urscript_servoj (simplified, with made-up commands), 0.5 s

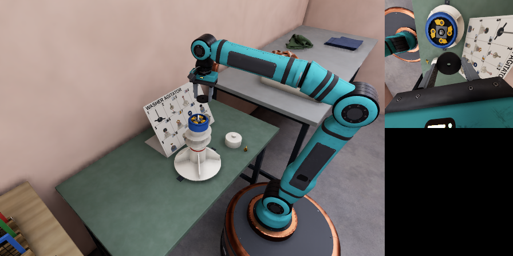R joints -6 -15 100 0 94 84, 496 41 370, 0 -1 -100, 98 21 0, 57. Base. Camera 28 799 921, 44 -63 -64, -82 -57 0
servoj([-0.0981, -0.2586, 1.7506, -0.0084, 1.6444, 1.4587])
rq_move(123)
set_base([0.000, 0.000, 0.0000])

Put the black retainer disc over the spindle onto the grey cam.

servoj([-0.2471, -0.2770, 1.8182, 0.0020, 1.5974, 1.6076])
rq_move(146)
